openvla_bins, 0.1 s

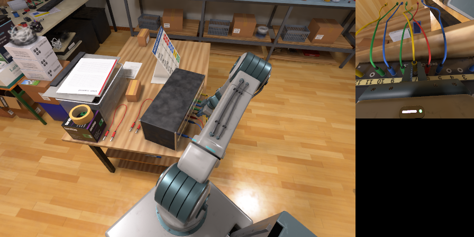R 128 -28 1047, -45 39 80, -36 74 -57, 12. Base. Head -44 52. Camera 1615, 0 -62 -79

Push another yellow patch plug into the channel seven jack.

125 127 129 128 128 128 0 128 128 128 128 128
